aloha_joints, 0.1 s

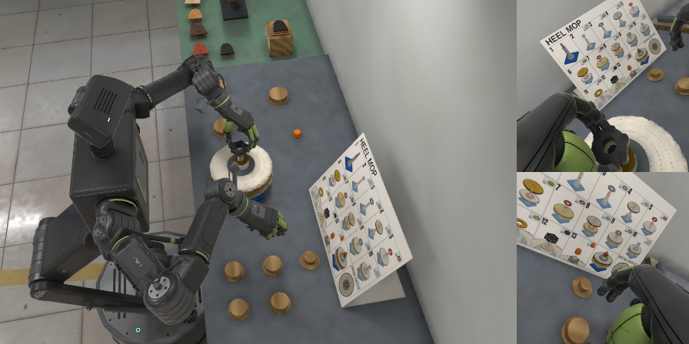R joints 131 57 -113 128 -104 82 -94, 435 -228 974, 3 2 -100, 96 -27 2, 62, tips 15 8 124, 24 85 125, 6 85 125, -10 41 66, -21 39 59. L joints 81 38 -49 124 76 -91 63, 402 51 1015, -8 -28 -96, -93 37 -3, 41, tips 14 -18 124, 22 -73 125, 6 -75 125, -10 -43 56, -22 -42 51. Torso joints 299. Base. Camera 336 -920 2182, 7 59 -80, 99 -15 -2
[1.414, 0.655, -0.855, 2.171, 1.329, -1.593, 1.108, 0.43, 0.014, -0.018, 0.124, 0.022, -0.073, 0.125, 0.006, -0.075, 0.125, -0.010, -0.043, 0.056, -0.022, -0.042, 0.051, 2.279, 0.999, -1.965, 2.237, -1.818, 1.426, -1.638, 0.65, 0.015, 0.008, 0.124, 0.024, 0.085, 0.125, 0.006, 0.085, 0.125, -0.010, 0.041, 0.066, -0.021, 0.039, 0.059, 0.299, 0.000, 0.000, 0.000]

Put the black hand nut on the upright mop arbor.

[1.390, 0.661, -0.865, 2.187, 1.307, -1.578, 1.111, 0.27, 0.018, -0.060, 0.108, 0.021, -0.053, 0.119, 0.005, -0.052, 0.117, -0.010, -0.043, 0.056, -0.022, -0.042, 0.051, 2.279, 0.999, -1.965, 2.237, -1.818, 1.426, -1.638, 0.65, 0.015, 0.008, 0.124, 0.024, 0.086, 0.125, 0.006, 0.085, 0.125, -0.010, 0.041, 0.066, -0.021, 0.039, 0.059, 0.299, 0.000, 0.000, 0.000]
